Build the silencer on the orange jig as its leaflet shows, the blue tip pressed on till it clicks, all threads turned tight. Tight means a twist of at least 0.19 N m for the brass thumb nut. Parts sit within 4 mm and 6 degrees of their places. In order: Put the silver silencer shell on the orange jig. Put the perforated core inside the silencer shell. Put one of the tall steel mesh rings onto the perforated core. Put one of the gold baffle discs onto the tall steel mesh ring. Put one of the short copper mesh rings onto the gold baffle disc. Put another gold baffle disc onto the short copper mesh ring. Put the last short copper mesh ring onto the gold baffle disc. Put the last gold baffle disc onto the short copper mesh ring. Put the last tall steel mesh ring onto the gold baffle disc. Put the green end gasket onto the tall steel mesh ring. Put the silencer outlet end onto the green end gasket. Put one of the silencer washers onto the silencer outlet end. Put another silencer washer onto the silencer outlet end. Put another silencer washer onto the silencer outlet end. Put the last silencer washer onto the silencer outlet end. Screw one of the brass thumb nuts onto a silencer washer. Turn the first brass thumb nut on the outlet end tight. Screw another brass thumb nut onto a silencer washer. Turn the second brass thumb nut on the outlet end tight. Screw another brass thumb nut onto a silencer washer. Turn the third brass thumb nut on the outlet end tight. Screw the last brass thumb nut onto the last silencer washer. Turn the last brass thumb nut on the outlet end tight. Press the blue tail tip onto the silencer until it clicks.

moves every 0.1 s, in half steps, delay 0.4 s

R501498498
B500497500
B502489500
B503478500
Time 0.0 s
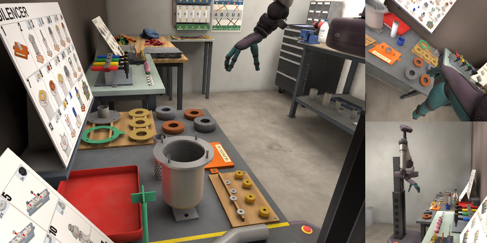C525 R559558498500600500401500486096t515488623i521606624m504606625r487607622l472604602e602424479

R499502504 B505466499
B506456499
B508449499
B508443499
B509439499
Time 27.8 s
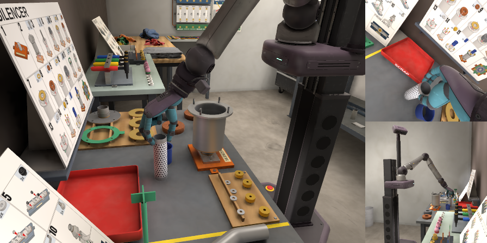C525 R484586404500600500404500472031t515523624i524570625m506569625r490540562l479539557e559462425

Rt501518496i499491498m499491497l500501498
R502490501i499490498r500501498
R503476503t502519495l500501499
R508448506m500490496r500501499l500501499
R514416511500502500500t502520495i498490497r500501499
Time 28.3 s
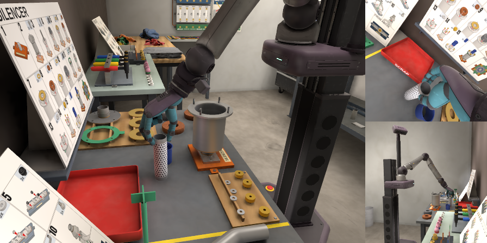C525 R484586404500600500404500472031t515523624i524569626m507568626r490541558l479540553e559462425

R522388517500504500500
R532374524500504500500t501521494i498489497
R540370530500506500500
R543368533500506500500
R545368535500506500500
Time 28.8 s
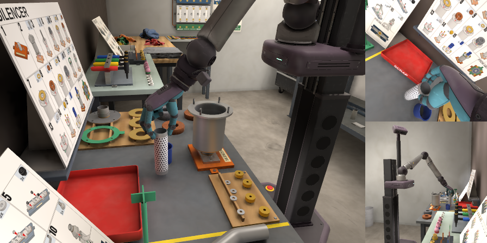C525 R485579405500600500404500473030t516523624i524569626m506568625r490542556l478542551e561456428

R545368535500506500500e572418590
R551376539500506500500
R561384545502508499500
R577412557502510499500
R595446568499512498500
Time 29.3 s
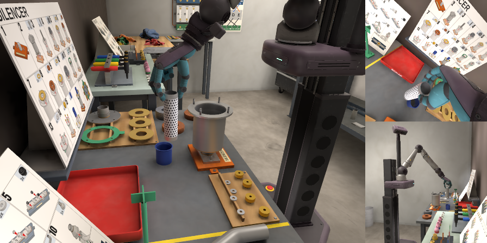C525 R492553410500600500403500476030t516523624i524569625m506568625r490543556l478542551e574436442

R603486576499514498500
R601518577499514498500
R585536563502510499500
R556542542502506499500
R529534523
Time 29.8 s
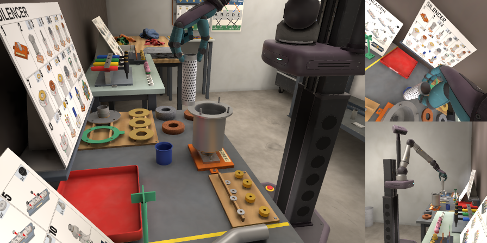C525 R506532420499600500402500482030t516523624i524569625m506568625r490543556l478542551e592423461

R512522511500502500500
hold
hold
hold
hold
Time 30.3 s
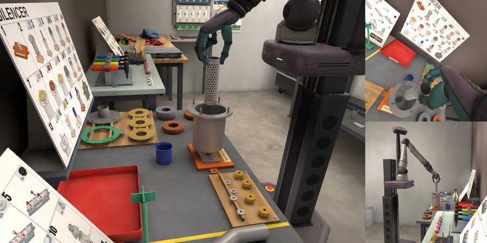C525 R521537432500600500401500489030t516523624i524569625m506568625r490543556l478542551e602421464

hold
hold
hold
hold
R501512502
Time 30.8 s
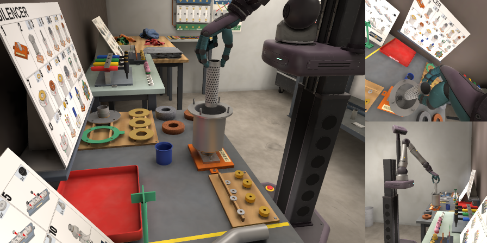C525 R521539432500600500401500490030t516523624i524569625m506568625r490543556l478542551e603422463

R501532502
R501564502498500501500
R501592502
R501610504
R501616504e497618332
R502600506e497614361
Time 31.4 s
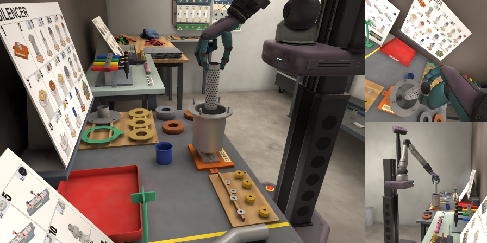C525 R521542432500600500401500490030t516523624i524569625m506568625r490543556l478542551e602422460

R502578506e500596398
R501552504e498568436
R501536504e498548459
R501526502e498536471
R501522502e500528479
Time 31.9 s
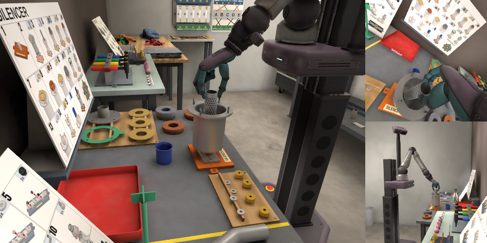C525 R521564432500600500401500490030t516523624i524569625m506568625r490543556l478542551e602441429

R501514502e500520485
Re500510494
hold
Rt500521494
hold
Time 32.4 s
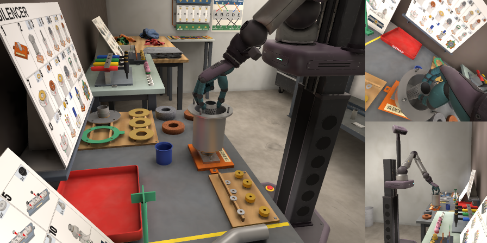C525 R521571432500600499401500490030t516523624i524569625m506568625r490543556l478542551e601452419

hold
hold
hold
hold
R500498500
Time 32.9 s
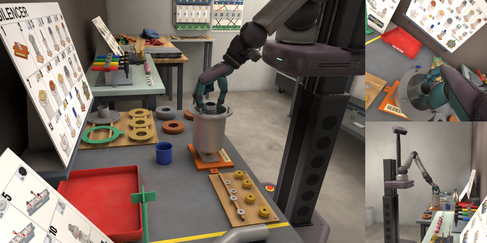C525 R521572432500600499401500490030t515523624i524569625m506568625r490543556l478542551e601453418

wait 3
R501504504t501516497i499492498m500492498
R501506504t500505499i500497499m500497499
R501492504t500499500i500501500m500501500
R501472502t500497500i500503500m500503500
R501456502t500496500i500505500m500505500
R502454501t500494500i500508500m500508500r500500503l501498502
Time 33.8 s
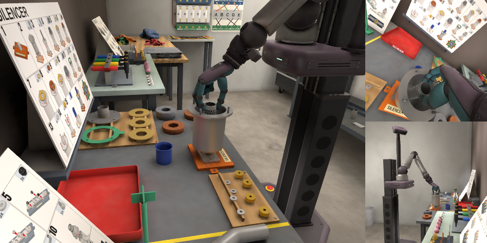C525 R521572432500600499401500490031t515523624i524569625m506568625r490543556l478542551e601453418

R502466501t500496500i500506500r500499504l501498505
Ri500503500r500498507l500499504
Rm500501500r500499504l500499503
Rr499501503l500500502
Rr500500502
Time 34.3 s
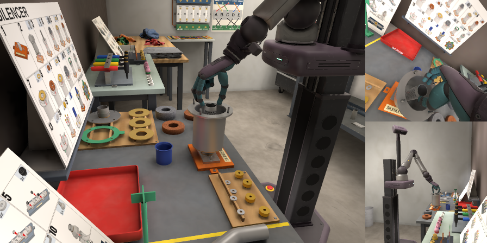C525 R521567432500600499401500490041t515518625i524575625m506574626r490543556l478541551e601447423

Rr500500502l500500502
Rt500501500
Rr500500502l500500502
Rr500499501
Rr500499501l501500501
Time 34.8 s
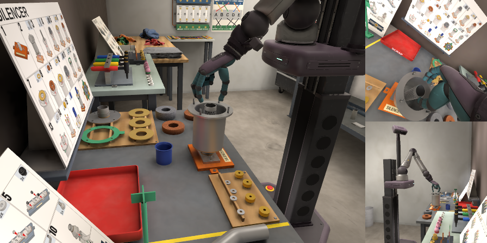C525 R521565432500600500401500490047t515516624i524578625m506578626r490541564l478540557e601445425

Rt500498500i499502501
Rt500491501i499510502m500506501r500499506l501499503
Rt500481501i498520501m499516501r499505532l502496516
Rt500476499i498520499m498524500r496534553l498514541
Rt501481498i498517497m498522499r498564546l493549544
Rr499560522l490564525
Rr500528503l495545504
Rr500512498l499522493
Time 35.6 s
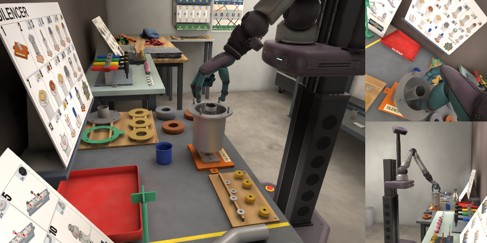C525 R521565432500600500401500490065t515507626i523589628m506584627r490538576l480537565e601445425

Rl501509495
R502490506t500499500
R501476510
R502466537
R506464571
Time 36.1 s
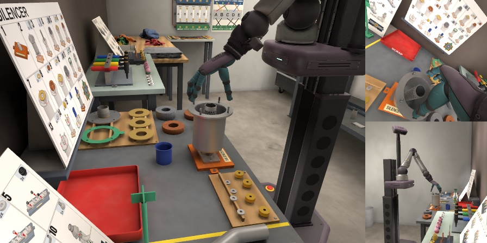C525 R521565432500600500401500490096t515488623i521604625m504606626r488602622l471599605e601445425

R508486600
R509518616
R509554616e433586421
R509578610e406630400
R509592602e387658404
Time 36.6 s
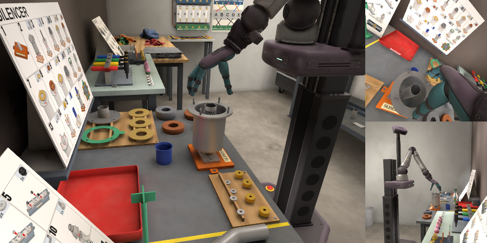C525 R521561437500600499401500490096t515487623i521604625m504606626r487607621l473602604e601440430

R508598598e370670425
R507602596e365676450
R509604595500500500500e365678479
R510602591e376672503
R509598589500500500500e386662525
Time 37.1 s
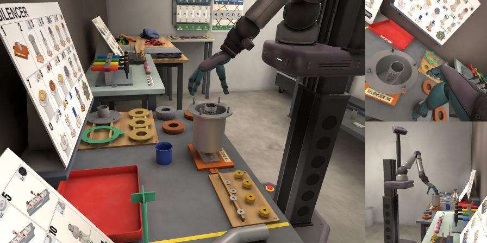C525 R523571459500600500401500489096t515488623i521604625m504606626r487607621l473602604e587457417

R509582574e413630530
R506562557
R506536534
hold
hold
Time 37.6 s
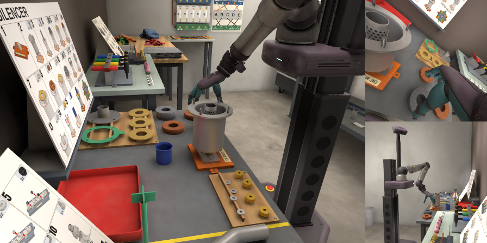C525 R524592478500600500401500489096t515488623i521604625m504606626r487607621l473602604e559493412

hold
R501500502
hold
hold
hold
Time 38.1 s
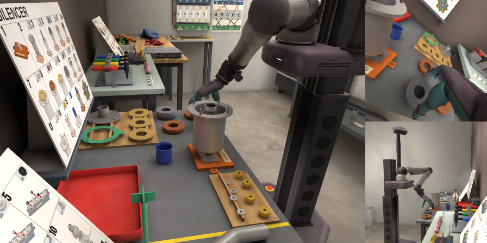C525 R524601486500600500401500489096t515488623i521604625m504606626r487607621l473602604e551506417

hold
R501512502
R500528500
R502542501e500536500
R502548501e501542502
R502544501e501538502
R501534502e500526500
R501520502
hold
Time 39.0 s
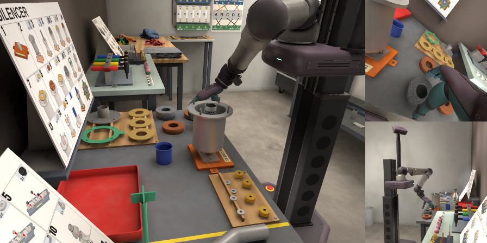C525 R524605486500600500401500490096t515488623i521604625m504606626r487607621l473602604e550508417

R502502501500500500500
hold
hold
Rt500507502i500495501m500495500r500495500l500495503
Ri500495501
